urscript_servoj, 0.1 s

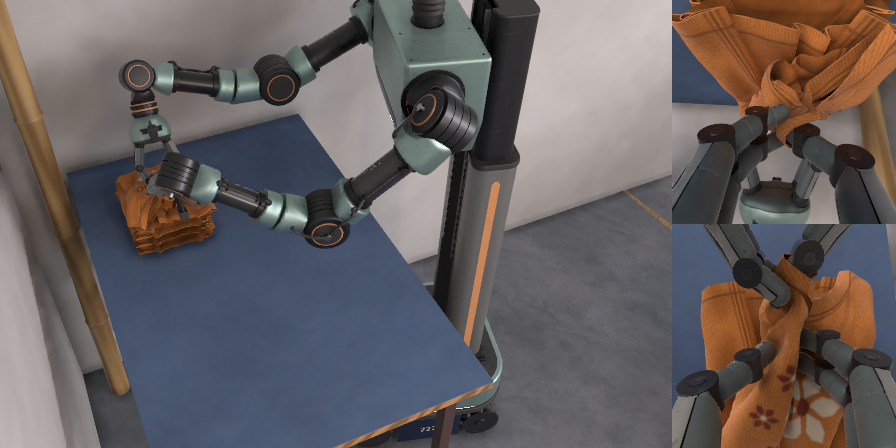R joints 59 -13 48 25 -107 2, 637 -2 127, -11 49 -86, 96 28 4, 12, tips 0 -15 146, 12 15 147, -12 14 147. L joints 38 -4 85 42 -102 -145, 623 50 150, 21 -70 -69, 96 28 0, 0, tips 0 5 146, 12 -3 147, -12 -3 147. Torso joints 647. Base. Camera 437 1337 1201, -11 -72 -68, -99 15 0
servoj([1.0354, -0.2190, 0.8432, 0.4397, -1.8740, 0.0290]) # right
rq_move(231) # right
set_thumb([0.000, -0.015, 0.146]) # right
set_index([0.012, 0.015, 0.147]) # right
set_middle([-0.012, 0.014, 0.147]) # right
servoj([0.6687, -0.0653, 1.4859, 0.7286, -1.7733, -2.5254]) # left
rq_move(255) # left
set_thumb([0.000, 0.005, 0.146]) # left
set_index([0.012, -0.003, 0.147]) # left
set_middle([-0.012, -0.003, 0.147]) # left
set_torso([0.647])
set_base([0.000, 0.000, 0.0000])

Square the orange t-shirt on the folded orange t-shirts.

rq_move(249) # right
set_thumb([0.000, -0.010, 0.146]) # right
set_index([0.012, 0.010, 0.147]) # right
set_middle([-0.012, 0.009, 0.147]) # right
set_thumb([0.000, -0.025, 0.126]) # left
set_index([0.012, 0.021, 0.132]) # left
set_middle([-0.012, 0.022, 0.133]) # left
set_base([0.000, 0.000, -0.0001])
